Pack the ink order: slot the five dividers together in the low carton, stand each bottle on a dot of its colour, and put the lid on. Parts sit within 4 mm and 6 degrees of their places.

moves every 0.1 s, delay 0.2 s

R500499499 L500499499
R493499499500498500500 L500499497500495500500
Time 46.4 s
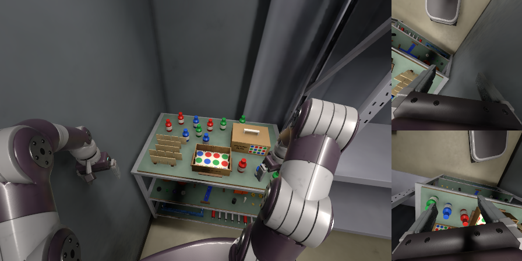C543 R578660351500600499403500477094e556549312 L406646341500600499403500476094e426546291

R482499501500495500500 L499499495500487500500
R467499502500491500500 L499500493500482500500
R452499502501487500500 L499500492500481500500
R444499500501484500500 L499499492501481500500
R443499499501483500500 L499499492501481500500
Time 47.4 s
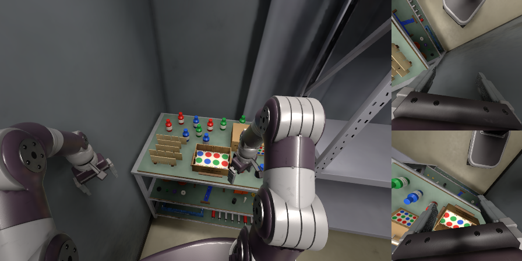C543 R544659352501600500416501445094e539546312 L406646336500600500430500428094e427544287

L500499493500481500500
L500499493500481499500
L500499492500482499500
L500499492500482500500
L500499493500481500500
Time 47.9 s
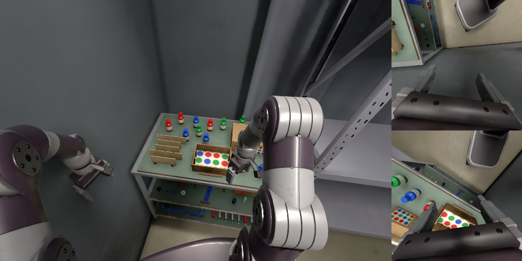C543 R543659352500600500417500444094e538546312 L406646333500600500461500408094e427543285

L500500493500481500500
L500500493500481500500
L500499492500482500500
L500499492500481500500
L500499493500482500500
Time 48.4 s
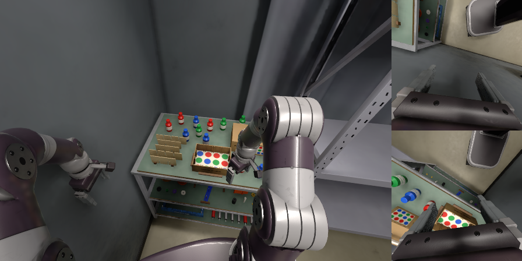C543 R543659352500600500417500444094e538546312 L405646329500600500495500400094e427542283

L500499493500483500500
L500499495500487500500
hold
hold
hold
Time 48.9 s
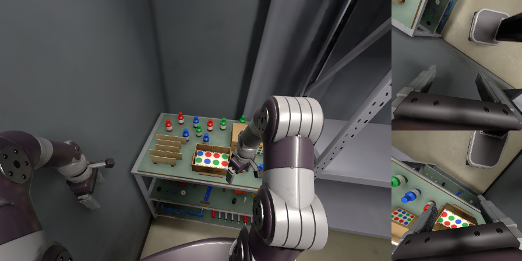C543 R543659352500600500417500444094e538546312 L405646326500600500524500403094e428541281

hold
R500499498 L500499498
R500499497 L501499497
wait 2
L500499499
hold
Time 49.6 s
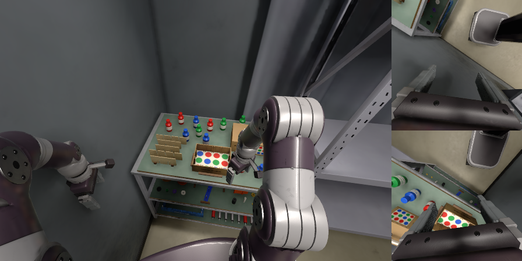C543 R543659352500600500417500444094e538546311 L406646326500600500524500403094e428541281

B501500499
B507498493
B518495482
R501500502 B530492470
B541489459
B549486451
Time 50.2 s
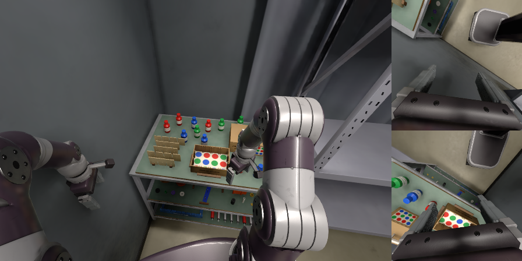C543 R543659353500600501417501444094e538546314 L406646327500600500524500403094e428541283

B555483444
B559482440
B560482439
B558483441
B552484446
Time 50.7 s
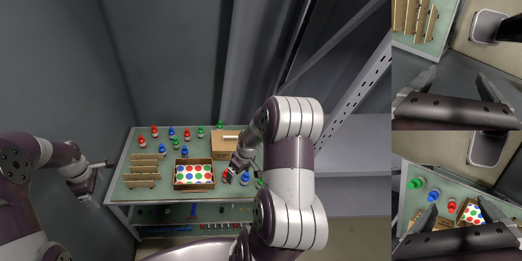C543 R544659352500600500417500444094e539546312 L406646326500600500524500403094e429541281

B546486453
B538489462
B528493472
B515496484
hold
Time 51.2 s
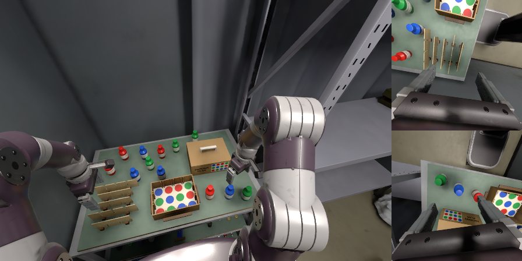C543 R543660351500600500417500444094e538545310 L406646325500600499524499403094e428541279

hold
hold
hold
hold
L500500502
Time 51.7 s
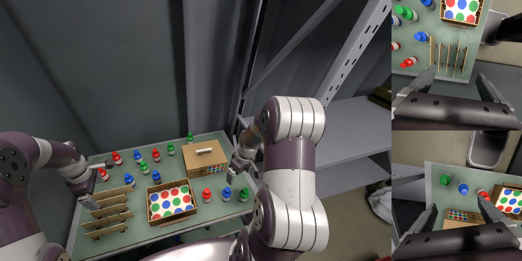C543 R543659352500600500417500444094e538545312 L406646326500600500524500403094e428541281

hold
hold
hold
hold
R497509501500499500460 L499509499500500500460
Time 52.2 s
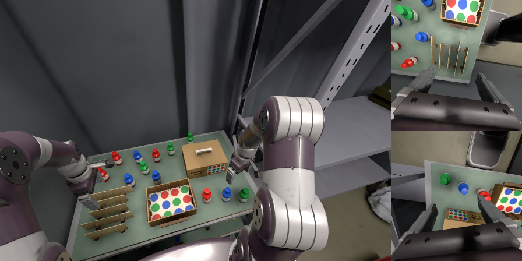C543 R543659352500600500417500444094e538545311 L406646326500600500524500403094e428541280

R494518502500499500460 L499521499500500500460
R494520502500499500460 L498534498500499500460
R495517501500499500477 L497544497500499500468
R497510500 L497551497
L497552497
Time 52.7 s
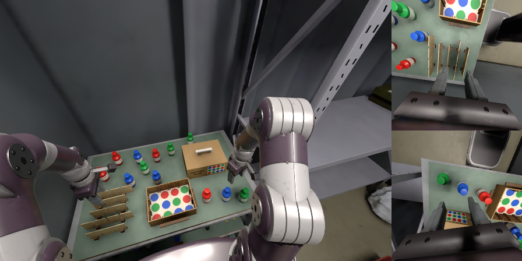C543 R541665353500600500418500443052e538549316 L405655326500600499524499403036e425545285

L497551497501499501500
L498547497
L499535498
L499522499
L500510499
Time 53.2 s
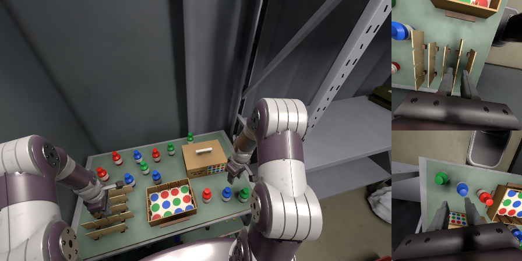C543 R541668353500600500418500443038e538551318 L404682324500600499526499403022e417561300

hold
L501499499501500500500
hold
hold
hold
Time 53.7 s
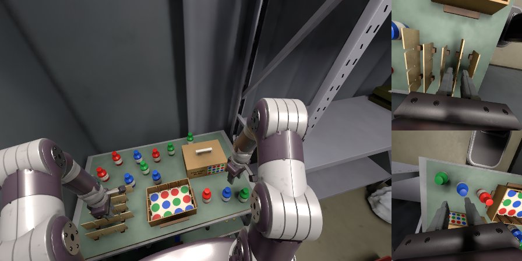C543 R541668353500600500418500443038e537551318 L403688324500600500526500403022e415566303

hold
hold
L500499500
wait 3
L500507497
L499514496
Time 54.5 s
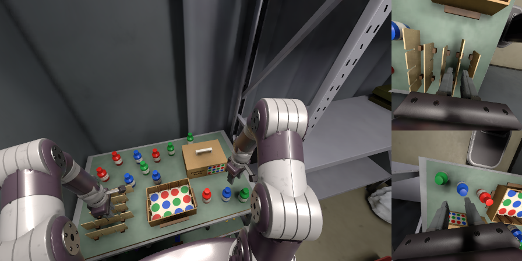C543 R541668353500600500418500443038e537551318 L403688325500600500526500403022e415566303

L499519496
R500499499 L500521498500499499500
L500519499
L500515499500500500500
hold
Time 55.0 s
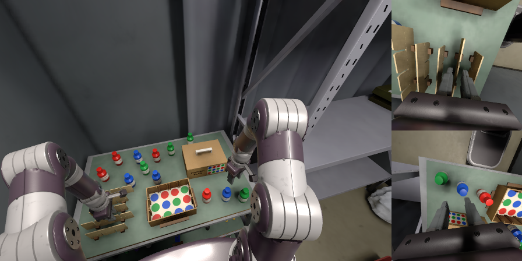C543 R541668353500600500418500443038e537551318 L403696324501600500526500403022e413572306

L501501499
hold
L500500499500500500478
L500500499
hold
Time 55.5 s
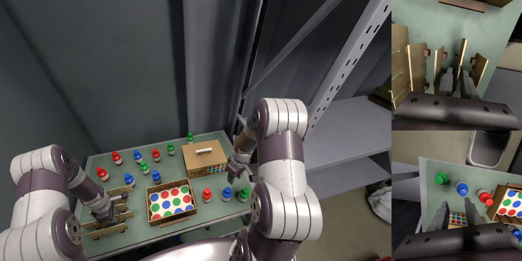C543 R541668353500600500418500443038e537551318 L403700324501600500526500403022e412576307

hold
hold
hold
L500490499
L500479499
L500467499
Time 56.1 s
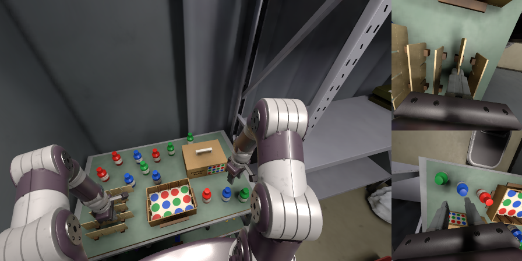C543 R541668353500600500418500443038e537551318 L403701324501600500526499403002e412576307

L502459500
L506459500500498500500
L513467501500496500500
L527477506
L541486509499500500500
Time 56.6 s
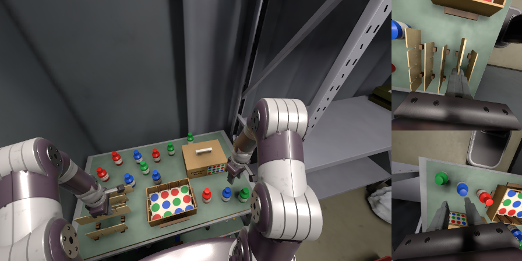C543 R541668353500600500418500443038e537551318 L404684324500600500527500404002e417562300

L549493511499502499500
L552497512500503499500
L553499511501503499500
L553500511501503499500
L554500511
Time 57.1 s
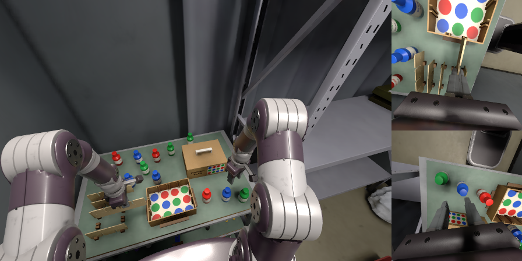C543 R541668353500600500418500443038e537551318 L425677329499600499527499404002e432556300

L554500512500502499500
L554499512
L553500511
L550502510
L545503509501499498500
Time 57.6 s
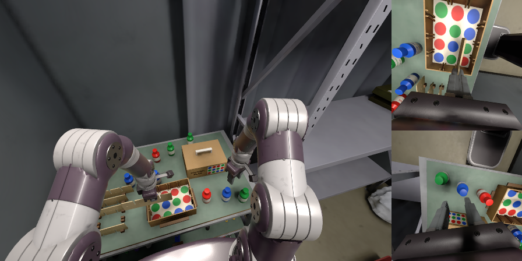C543 R541668353500600500418500443038e537551318 L453676335499600500523500403002e449557303

L533505507
L519508504500498499500
L508506501
hold
hold
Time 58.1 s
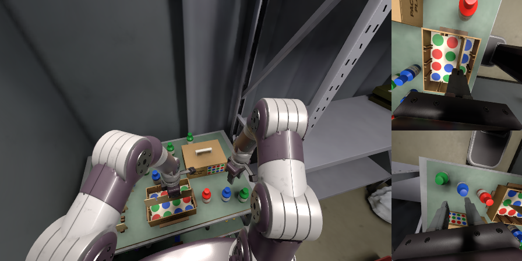C543 R541668353500600500418500443038e537551318 L473679340499600500525500403002e461562305

hold
hold
hold
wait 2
L498505498500500503500
L497510498499500505500
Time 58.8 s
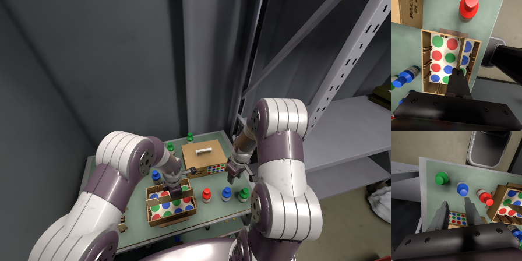C543 R541668353500600500418500443038e537551318 L474680340500600500526500403002e462563305

L498510499
L499507499
L500505499
L501504499501500498500
L500505499
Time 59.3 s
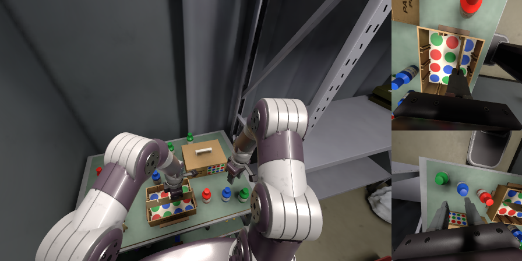C543 R541668353500600500418500443038e537551318 L473684340495600499526500403002e463566307

L498508498501500498500
L498516498501500497500
L498522499
L498524499
L499522499500500499500
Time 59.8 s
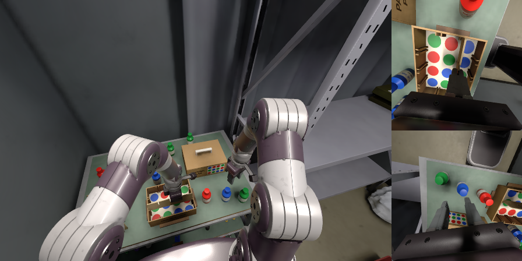C543 R541668353500600500418500443038e537551318 L473690340499600500526500403002e463569310

L500517499
L499511499
L499505499
hold
hold
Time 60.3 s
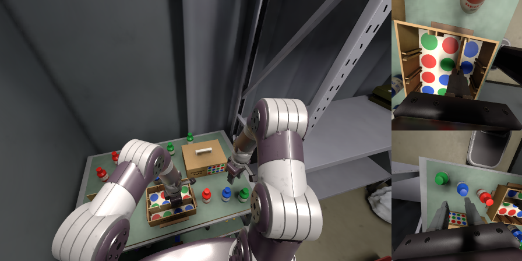C543 R541668353500600500418500443038e537551318 L473700340500600499526499403002e464578314

hold
L499501499500500500513
L499499499
L499491499500502500500
L499482498501504500500
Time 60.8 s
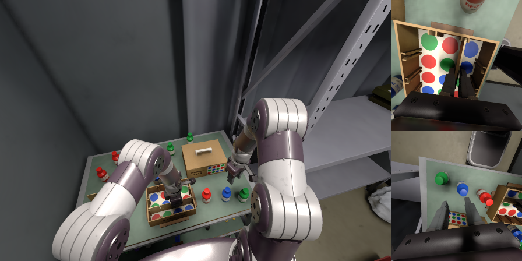C543 R541668353500600500418500443038e537551318 L473700340500600500526499403015e464578314

L498480499501504500500
L494482500500503500500
L481487503
L467491505500499500500
L456493508500497500500
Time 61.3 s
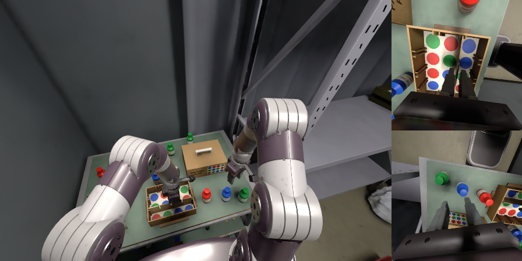C543 R541668353500600500418500443038e537551318 L471692340500600500520500402015e462572311

L450495509500497501507
L447497509500497501500
L447498509500497501500
L447498509
L447499509500498501500
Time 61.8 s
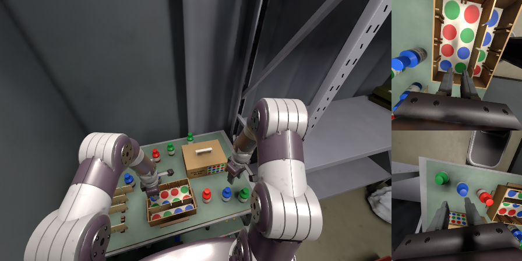C543 R541668353500600500418500443038e537551318 L446689345501600500525500403022e447569313

L446499510
L446500510
L446500509
L447499509
L451499509
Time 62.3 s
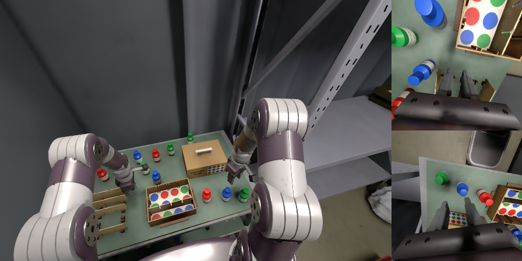C543 R541668353500600500418500443038e537551318 L418689351501600500527499404022e429572314

L455499508501501501500
L466499506
L478499504500501501500
L489499502
hold
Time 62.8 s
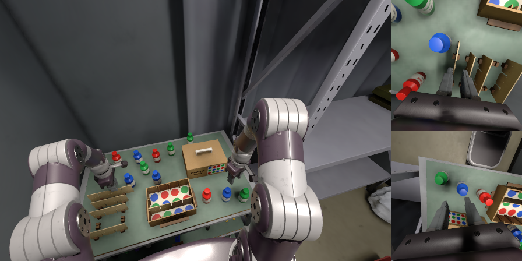C543 R541668353500600500418500443038e538551318 L396689355501600500526500403022e415578314

hold
hold
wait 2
L501500499
hold
L501499499
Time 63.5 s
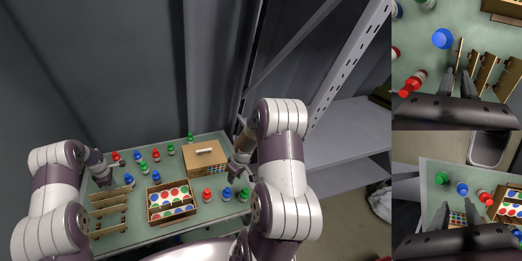C543 R541668353500600500418500443038e538551318 L394689356500600500526500403022e413579314

hold
hold
L501506499
L501513500500499499500
L500518500
L500521499
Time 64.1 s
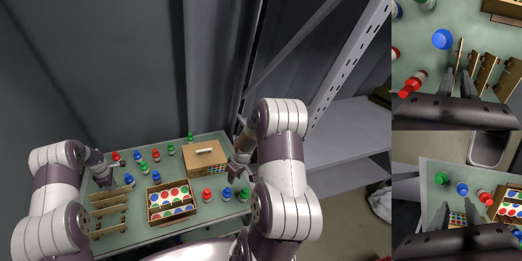C543 R541668353500600500418500443038e537551318 L394690356500600500526500403022e413580314

L500518499
L500513499
L501507499
hold
hold
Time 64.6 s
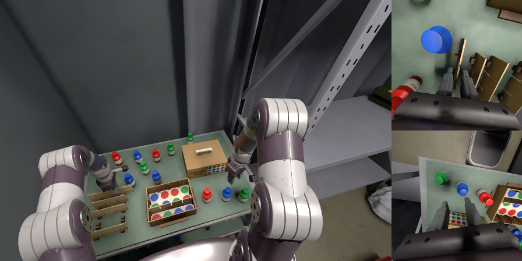C543 R541668353500600500418500443038e538551317 L394700356501600500527499404022e412587317

L500499499500500500478
hold
hold
hold
hold
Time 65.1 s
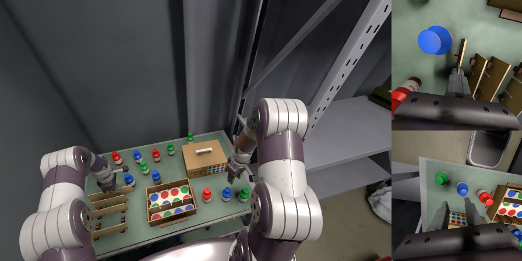C543 R541668353500600500418500443038e538551318 L394701356501600500527499404002e412588317

L500499499
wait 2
L500490499
L500478499
L500465499
L502457499
L508459498500498500500
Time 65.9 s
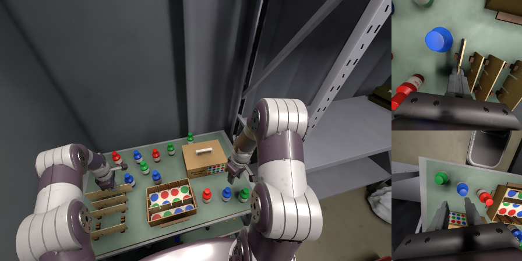C543 R541668353500600500418500443038e538551317 L394695356501600500527500404002e413584316

L516466498500496500500
L531478498499497500500
L545487498
L553494497
L556497497
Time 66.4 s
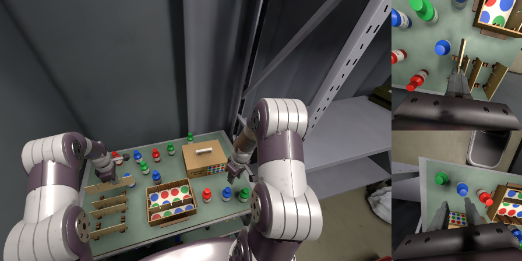C543 R541668353500600500418500443038e538551318 L404678356500600500530500405002e419570311

L556499497500501499500
L556500497
L556501496500502499500
L556500496
L556499497500502499500
